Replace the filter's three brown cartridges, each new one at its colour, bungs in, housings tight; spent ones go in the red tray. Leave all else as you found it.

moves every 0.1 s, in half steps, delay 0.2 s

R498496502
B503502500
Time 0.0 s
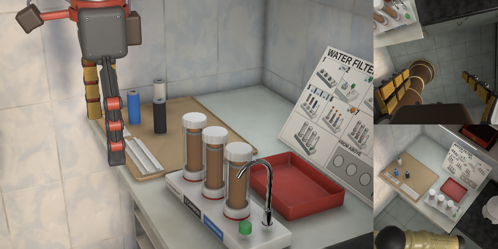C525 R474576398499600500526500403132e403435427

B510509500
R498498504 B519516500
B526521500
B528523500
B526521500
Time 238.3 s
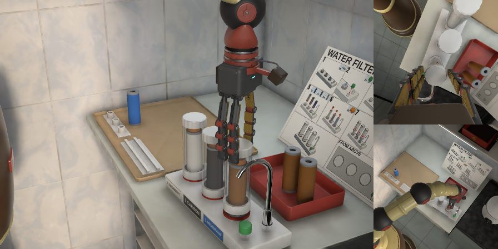C525 R524620477500600500566500575066e453472470

R498498498500614500500
R498496498500612500500
R498496498502614500500
R498496500502614500500
R498496500500614500500
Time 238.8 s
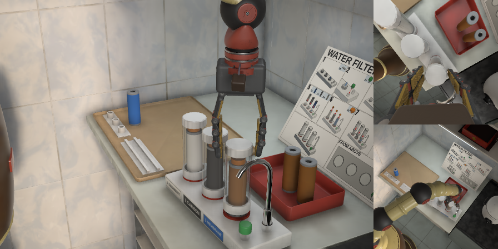C525 R524620476500600500598500479066e454472470

R498496500500612500500
R496498500500612500500
R496498498500606500500
R498496498500566500500
R498496500500524500500
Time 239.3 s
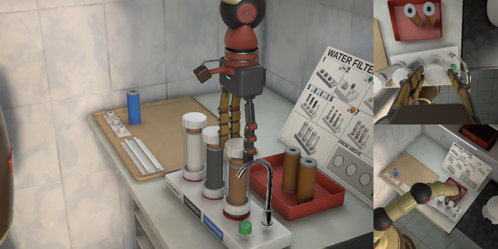C525 R524620476500600500530500404066e453472470

hold
hold
R498496498500496500460
R498496498500490500460
R498496498500478500460
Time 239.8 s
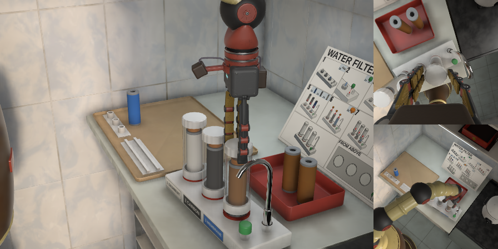C525 R524620476500600500510500401066e453472470

R498496500500462500500
R498496500500432500500
R498496500500402500460
R498496500500388500460
R498496500500386500490
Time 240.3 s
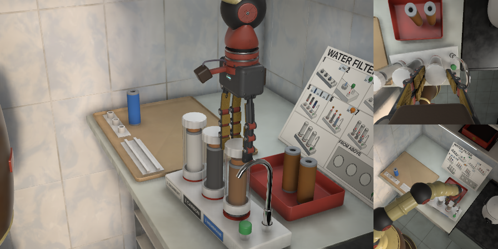C525 R524620476500600500550500413055e454472470

R498496500500386500490
R498494500500384500490
R498494500500384500500
R498494500500386498500
R498494500500386498500
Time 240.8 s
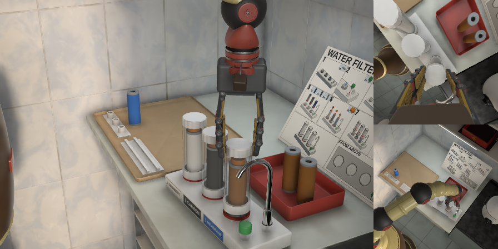C525 R524620476499600500600501503054e454472470

R498494500500386500500
R498494500500386500500
R496496500500392500500
R496496500500432500500
R498496500500476500500
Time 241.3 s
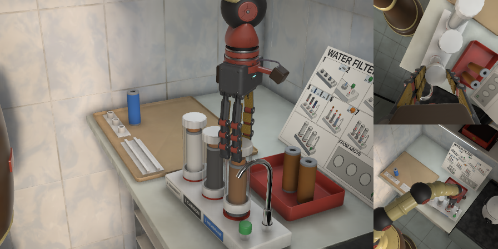C525 R524619477500600500546500589054e453472470

hold
R498496498
hold
hold
R498476500
R498452500
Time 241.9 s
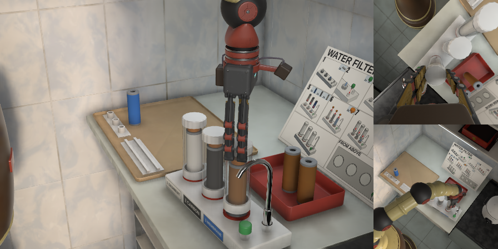C525 R524619476500600500528500596054e453472470

R498422500
R496402500
R498388500
R496390500
R496394506
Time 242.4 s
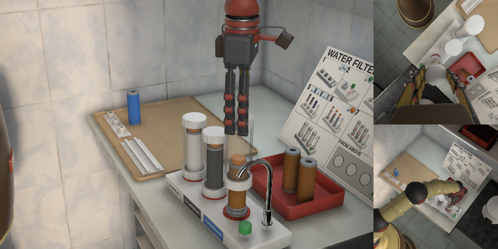C525 R524602476500600500528500596054e447463469

R491404515500502500500
R482428533500508500500
R473452552500512502500
R459476574500516502500
R454490591500518500500
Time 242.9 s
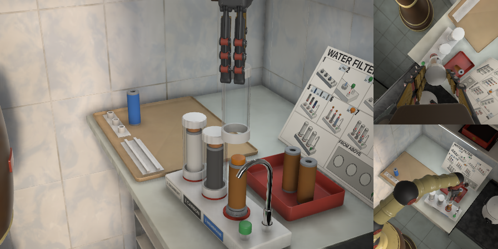C525 R522579481501600500532500595054e436449470

R450496597502518500500
R448496597502518500500
R448496593502518500500
R450496593502520502500
R452494593502520502500
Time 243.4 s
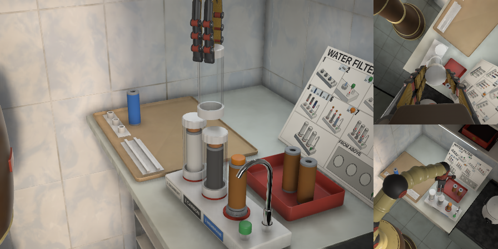C525 R510577506501600499547501588054e428446480

R452498591502520500500
R457508581502522500500
R464522568502522500500
R473550550502522500500
R479574539502522500500
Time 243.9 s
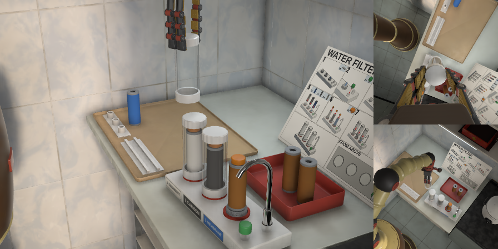C525 R498579531500600499564501577054e423445491

R482590535502520500500
R482596535502520500500
R478598533502520500500
R480598531502520498500
R484598523502520498500
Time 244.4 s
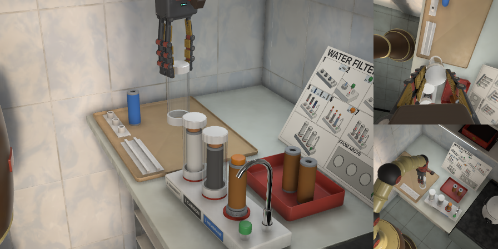C525 R492601543499600499577501563054e429455501

R489598515502520500500
R496584506502518500500
R498566498502516498500
R498542496502516498500
R498524496500514498500
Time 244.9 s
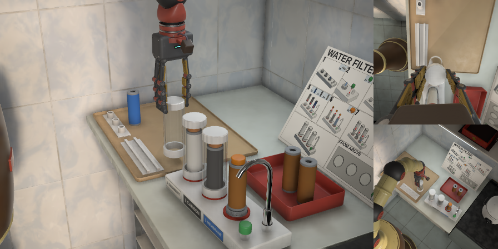C525 R489627548499600499587501548054e437472511

R498508496500508500500
hold
hold
R500496498500500500500
hold
hold
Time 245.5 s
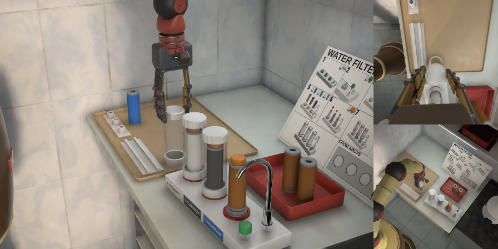C525 R489631548500600500591500541054e439476512

hold
R498498498500500500515
R498498498500500500514
hold
hold
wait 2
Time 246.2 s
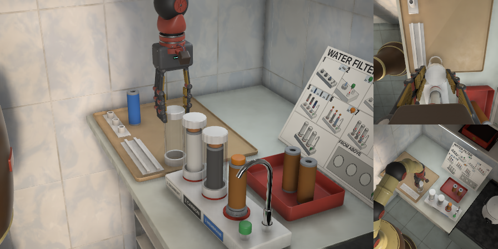C525 R489631548500600500591500541054e439476513

hold
hold
R498494496
R498478496
R498458494
R505432486
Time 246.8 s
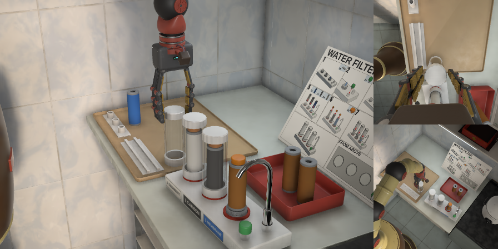C525 R489631548500600500591500541068e439476512

R510418471
R523420447
R533436426
R544458411
R548478401
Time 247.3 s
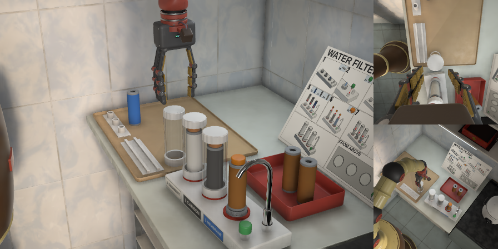C525 R492615542500600500591500541068e435465505

R549488399
R549490399
R549488397
R549490395
R549490397
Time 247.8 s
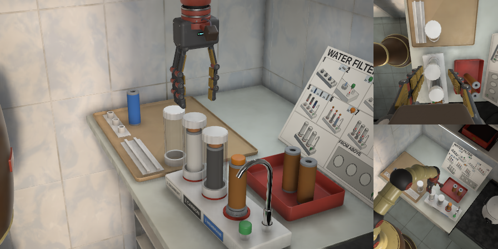C525 R505609517499600500591500541068e439461490

R549490397
R549490399
R544494403
R537506422
R523524447
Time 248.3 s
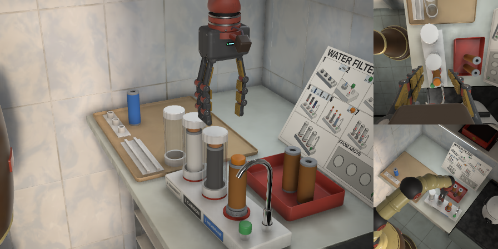C525 R518607489499600500591501541068e445462476

R510540473
R503546490
R500530498
R498510500
hold
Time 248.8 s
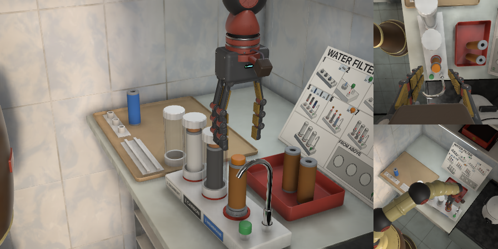C525 R524615476499600500591501541068e452469470

hold
R498514500500500498485
R498536500
R496554500
R498556500
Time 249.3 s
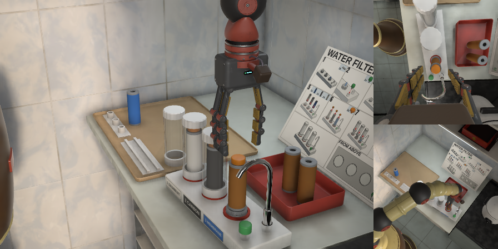C525 R524617476500600500591500541068e453471470

R498548500
R496532500
R496514498
hold
R498496500
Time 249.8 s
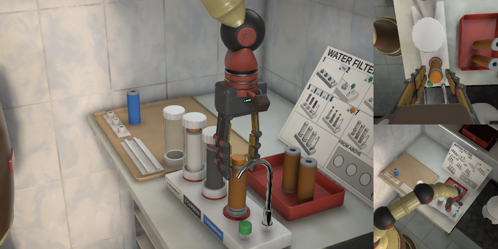C525 R524631477500600500591500541053e458479470

hold
hold
hold
R498496500500500500460
R498496498500500500460
R498496498500500500460
